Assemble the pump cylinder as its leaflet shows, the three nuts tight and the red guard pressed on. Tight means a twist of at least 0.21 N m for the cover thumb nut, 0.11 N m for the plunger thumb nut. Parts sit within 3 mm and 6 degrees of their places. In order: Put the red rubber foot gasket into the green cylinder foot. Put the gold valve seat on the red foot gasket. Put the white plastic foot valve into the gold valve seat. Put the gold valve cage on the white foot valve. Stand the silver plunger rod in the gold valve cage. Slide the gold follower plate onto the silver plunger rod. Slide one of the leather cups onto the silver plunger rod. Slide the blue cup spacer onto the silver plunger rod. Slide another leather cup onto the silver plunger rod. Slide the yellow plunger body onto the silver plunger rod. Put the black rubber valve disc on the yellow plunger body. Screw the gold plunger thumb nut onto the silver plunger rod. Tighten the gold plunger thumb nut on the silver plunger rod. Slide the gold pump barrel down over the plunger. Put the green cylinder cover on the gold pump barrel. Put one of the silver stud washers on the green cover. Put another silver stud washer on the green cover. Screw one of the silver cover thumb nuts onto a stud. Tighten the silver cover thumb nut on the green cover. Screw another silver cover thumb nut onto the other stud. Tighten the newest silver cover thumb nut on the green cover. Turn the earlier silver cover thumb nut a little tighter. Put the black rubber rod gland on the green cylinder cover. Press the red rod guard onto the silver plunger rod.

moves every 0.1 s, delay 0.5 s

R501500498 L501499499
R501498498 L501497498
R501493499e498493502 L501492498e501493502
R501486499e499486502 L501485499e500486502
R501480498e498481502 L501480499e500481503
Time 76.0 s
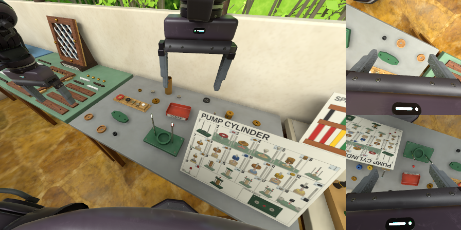C548 R509542310500600500401500510110e561483253 L389575334500600500401500510110e392502258

R502476498e495479499 L501476498e502479503
R501474498e493479498 L501474498e503477503
R501476498e494479499 L501475499e503478503
R501479499e497480501 L501478499e501480503
R501480499e498481502 L501480499e500480502
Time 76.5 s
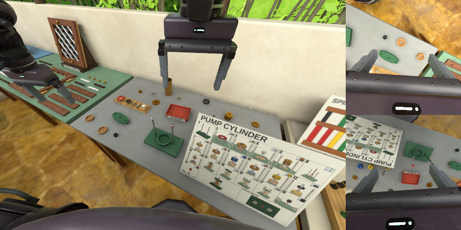C548 R509542310500600500401500510110e560484253 L389575334500600500401500510110e392503258

R501480499e499481502 L501480498e501480502
R501480499e499481502 L501480498e500480502
R502480498e499480502 L502479498e500480503
R502479498e498480501 L502477499e501480503
R501479498e497481502 L501478499e501480503
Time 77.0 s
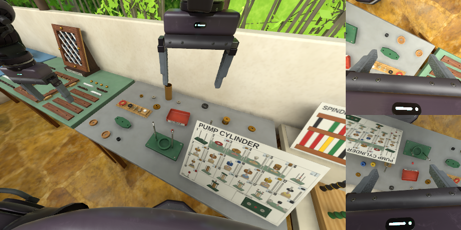C548 R509541310500600500401500511110e559484252 L389573334500600500401500510110e393503259

R501480499e498481502 L501480499e501480503
R501484499e502482505 L501484498e499482502
R501489498e505486507 L501489498e498486502
Re502493504
hold
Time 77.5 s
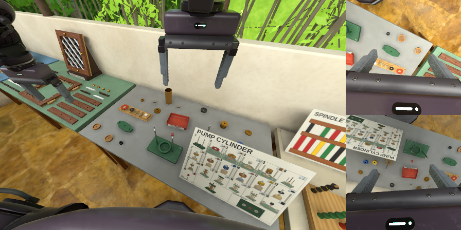C548 R509541310500600500401500511110e559484252 L389573334500600500401500510110e393503258

hold
R501499499
hold
B501500500
B508503502
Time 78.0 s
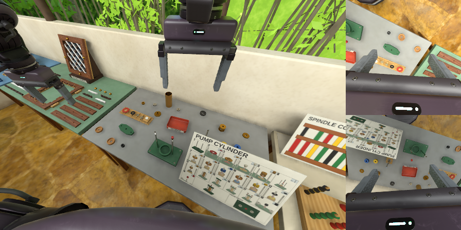C548 R509543310500600500401500510110e561484253 L389576334500600500401500510110e392502258

B519507505
B529511508
B535513509
B536513509
B531511508
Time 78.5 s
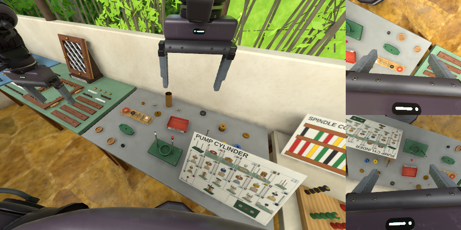C548 R509542310500600500401500511110e561484253 L389575334500600500401500510110e392502258

B522508506
hold
hold
hold
hold
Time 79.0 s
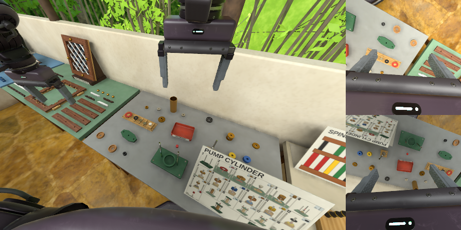C548 R509543311500600499401500511110e561483250 L389576334500600499401501510110e393502256

hold
hold
hold
hold
hold
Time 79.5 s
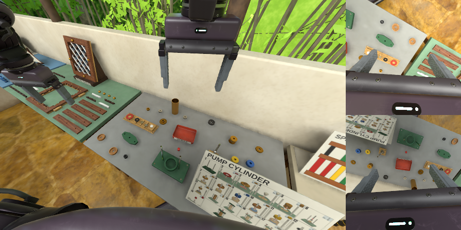C547 R509542309500600501401500510110e561483254 L389574333500600500401500510110e391502259

hold
L499503493499505500460e504496502
L495509490497511501460e509492500
L490515483495518502460e509491497
L486520474494524502500e504495494
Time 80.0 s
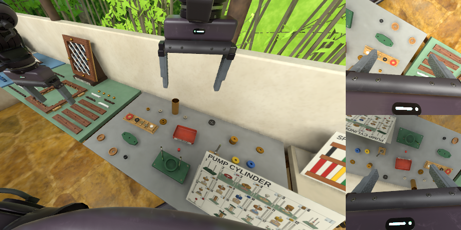C548 R509543310500600500401500510110e561483252 L389575333500600499401500510110e392502257

L483524466493530503500
L480527462492534505460
L478528461492536507460
L478528463493536508460e491505485
L480529467494536509460e489507483
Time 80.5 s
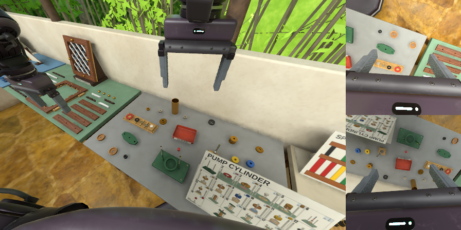C548 R509543310500600500401500511110e560484253 L385581328498600494405500531108e394499256

L481530471495536509460e490507482
L483530476497536510472e485514479
L486530482498536510500e486515480
R501500498 L491531491500536510500
L496531501501536510500
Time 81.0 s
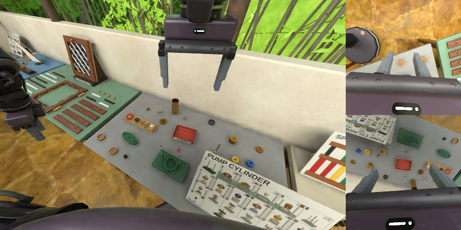C548 R509542310500600500401500510110e560484253 L373597308480597487445500584036e392500249

L502531512502534510500
L508531522503531508500
L514528533504528507500
L518526541504524506500
L521523545503520504500
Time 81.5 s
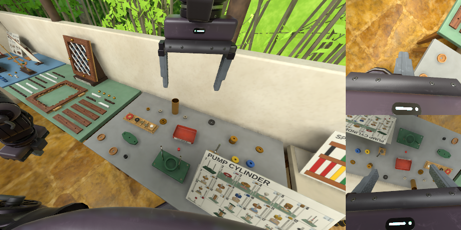C548 R509542310500600500401500511110e561484254 L365615300458591506512499599000e387505238

L522519546503516503500
L523517547503515502500
L524517547503514502500
L524517546503514502500
L523518546504514502500
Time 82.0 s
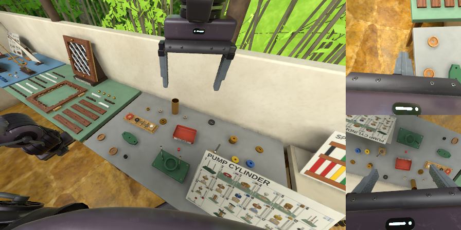C548 R509543311500600500401500510110e560484254 L371631316457584534562500579000e379515245

L522518545504514502500
L522517545503514501500
L524516546504514501500
L526517546504514501500
L525517547504514501500
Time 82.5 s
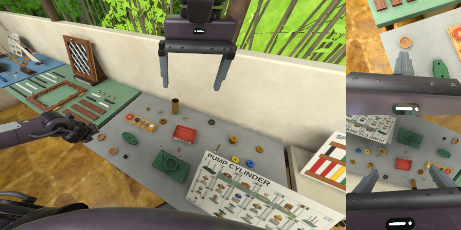C548 R509542310500600500401500510110e561484253 L384642343465580549582501558000e370545253

L525517547504514501500
L524517545504515501500
L524516544505515500500
L522514540504513500500
L519512534503511500500
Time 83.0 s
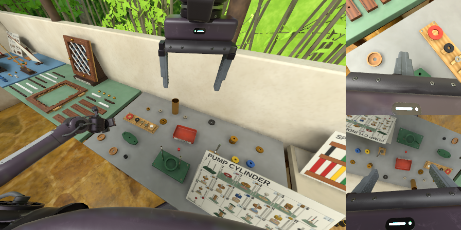C548 R509542310500600500401500511110e561484253 L397653368478576561594500534000e376583256

L514508525503508500500
L509504515503505499500
L504501506
L501499501
L501498499500500500500
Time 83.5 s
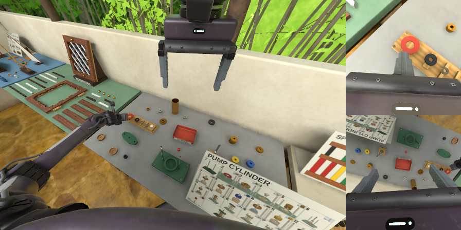C548 R509542310500600500401500510110e561483253 L409663392494572569600501508000e389596270

hold
L501500500
L500504505
L499508510
L500511513
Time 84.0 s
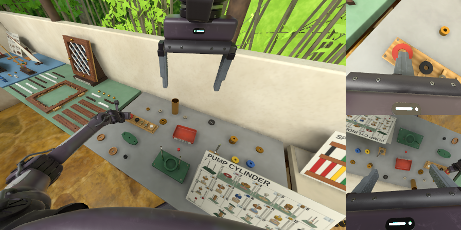C548 R509542310500600500401500510110e560483253 L412665399499570571600500502000e394598276

L501514513
L500513508
L500509502
L501505498
L501500498
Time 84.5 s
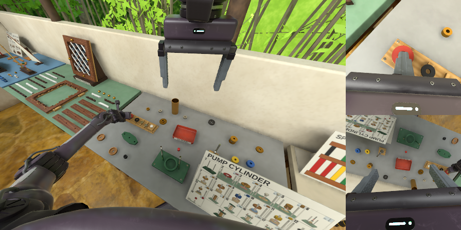C548 R509542310500600500401500511110e560483253 L412668402499571571600500502000e397599279

hold
hold
hold
hold
L501498498
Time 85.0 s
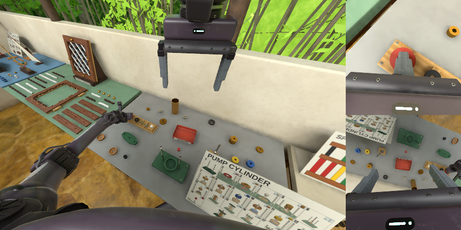C548 R509542310500600500401500510110e560483253 L412674405499571571600500502000e402600283

L502497498
hold
hold
hold
L501499499500500500514
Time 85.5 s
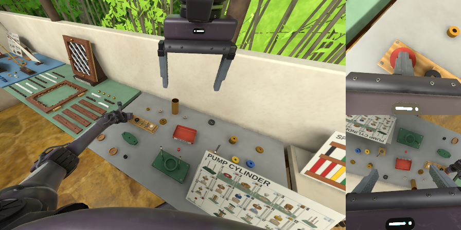C548 R509542310500600500401500511110e560483253 L412674405499571571600500502000e402600283

L501498499500500500510
hold
hold
hold
hold
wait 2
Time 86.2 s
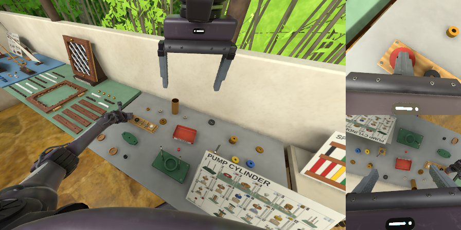C548 R509542310500600500401500510110e560483253 L412673405499571571600500502000e402600283

L501493498
L502487497500501500500
L506486490500503500500
L512488480500505500500
L518487470500507500500
L522487462500509500500
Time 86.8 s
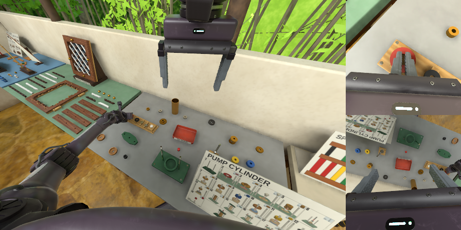C548 R509542310500600500401500510110e560483253 L412673405499571571600500502006e402600283

L523488456500510500500
L524489453500510500500
L524490453500510500500e479487473
L523492452500511500500
L522493452500511500500
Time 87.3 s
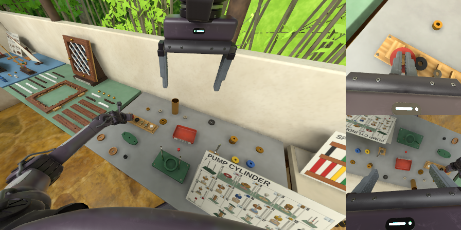C548 R509542310500600500401500510110e560483253 L418666395505571571600500493006e394598276

L522493451500510500500
L523494450500510500500
L523496451500510500500
L523497452500510500500
L524497452500510500500
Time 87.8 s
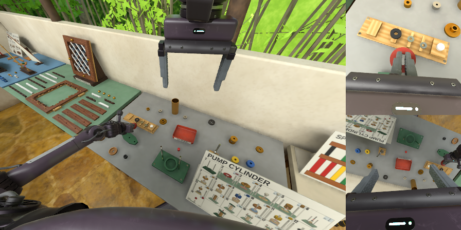C548 R509542310500600500401500511110e560483253 L430661370518571568596500474006e380590261

L525498452500509500500
L526499453500509499500
L529501454500509499500
L532502456500509500500
L535503460500509500500
